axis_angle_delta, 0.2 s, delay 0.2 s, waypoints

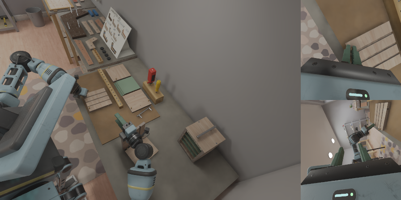R 502 -99 260, 0 100 0, -1 0 -100, 45. L 475 309 52, 31 27 -91, 66 -76 0, 6. Base. Camera 316 -453 944, 46 40 -79, 76 -65 11

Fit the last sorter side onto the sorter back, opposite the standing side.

right position: -0.1 0.0 -0.1
left position: 1.6 -3.3 7.6; rotation: -0.01 -0.01 -1.00 19.0; gripper: 0.0
base: 0.0 0.0 0.0
